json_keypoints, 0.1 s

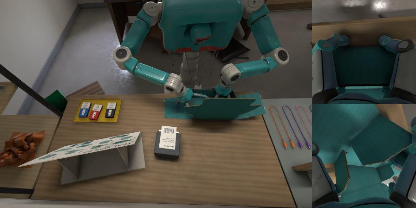R 473 -58 51, 3 54 -84, 7 84 54, 126, tips 0 -94 108, 89 0 112, 0 88 113, -92 0 110. L 427 108 14, 3 0 -100, -64 77 -2, 71, tips 0 43 123, 43 0 123, 0 -42 123, -44 0 123. Base. Camera 935 -213 810, -52 -6 -85, 0 100 -7
{"right": {"points": [468.9, -123.3, 151.2, 467.9, -119.1, 10.8, 477.9, 3.0, 90.3], "thumb": [0.0, -94.3, 107.7], "index": [89.5, 0.0, 112.3], "middle": [0.0, 88.1, 113.1], "ring": [-92.3, 0.0, 110.4]}, "left": {"points": [423.0, 108.5, 134.2, 397.5, 143.4, 13.4, 456.2, 73.4, 15.3], "thumb": [0.0, 42.8, 123.2], "index": [42.6, 0.0, 123.1], "middle": [0.0, -42.0, 123.1], "ring": [-43.6, 0.0, 123.3]}, "base": [0.0, 0.0, 0.000]}

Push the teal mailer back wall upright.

{"right": {"points": [474.2, -121.4, 143.3, 473.3, -113.4, 3.1, 476.8, 6.9, 86.0], "thumb": [0.0, -91.7, 109.8], "index": [91.1, 0.0, 111.5], "middle": [0.0, 89.9, 112.6], "ring": [-89.6, 0.0, 112.5]}, "left": {"points": [425.6, 110.4, 122.9, 393.1, 148.9, 2.8, 458.5, 71.5, 3.0], "thumb": [0.0, 42.5, 123.1], "index": [42.2, 0.0, 123.0], "middle": [0.0, -51.2, 124.6], "ring": [-45.4, 0.0, 124.2]}}
